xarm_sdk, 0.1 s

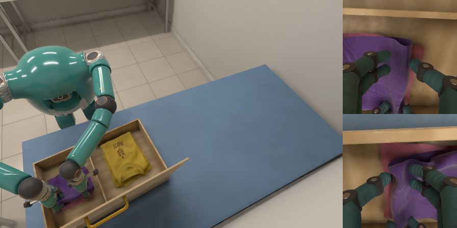R 627 -146 58, 1 3 -100, -100 -6 -1, 25, tips 0 -22 146, 12 20 147, -12 20 147. L 624 -33 58, 1 -6 -100, 100 3 1, 25, tips 0 22 145, 12 -20 147, -12 -21 146. Base. Camera 997 162 1030, -49 31 -82, 47 88 5
right.set_servo_cartesian([626.8, -146.3, 57.9, -179.6, 1.5, -86.8])
right.set_gripper_position(168)
right.move_thumb(0.0, -21.6, 145.8)
right.move_index(11.5, 20.4, 146.7)
right.move_middle(-11.5, 20.3, 146.8)
left.set_servo_cartesian([624.3, -33.4, 58.0, 179.5, 3.3, 91.8])
left.set_gripper_position(169)
left.move_thumb(0.0, 21.6, 145.4)
left.move_index(11.5, -20.4, 146.6)
left.move_middle(-11.5, -20.6, 146.3)
base.move(0.0, 0.0, 0.0)

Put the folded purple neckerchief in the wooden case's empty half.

right.set_servo_cartesian([631.3, -145.8, 60.9, -176.6, 1.3, -87.2])
right.set_gripper_position(170)
right.move_thumb(0.0, -21.7, 145.7)
right.move_index(11.5, 20.9, 146.6)
right.move_middle(-11.5, 20.4, 146.7)
left.set_servo_cartesian([628.8, -32.9, 61.0, 176.9, 3.5, 91.7])
left.set_gripper_position(172)
left.move_thumb(0.0, 22.1, 145.1)
left.move_index(11.5, -20.7, 146.5)
left.move_middle(-11.5, -20.9, 146.2)
